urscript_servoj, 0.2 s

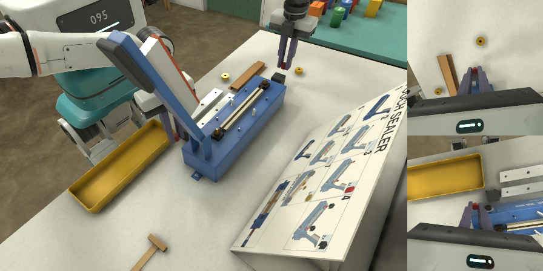R joints 115 17 -112 100 -68 73 -91, 422 -37 877, 1 1 -100, 24 97 1, 17. L joints 115 64 -117 88 101 -86 -65, 476 424 872, 0 0 -100, 100 7 0, 17. Torso joints 269. Camera 804 -300 1385, -48 46 -75, 74 67 -6
servoj([2.0083, 0.2943, -1.9523, 1.7408, -1.1895, 1.2679, -1.5895]) # right
rq_move(222) # right
servoj([2.0060, 1.1232, -2.0460, 1.5346, 1.7631, -1.5028, -1.1362]) # left
rq_move(222) # left
set_torso([0.269])

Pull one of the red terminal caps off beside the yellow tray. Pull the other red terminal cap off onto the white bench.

servoj([1.9474, 0.3800, -1.9820, 1.8098, -1.2728, 1.2422, -1.8537]) # right
rq_move(255) # right
servoj([1.9447, 1.1531, -2.0595, 1.5152, 1.7292, -1.4385, -1.1808]) # left
rq_move(255) # left
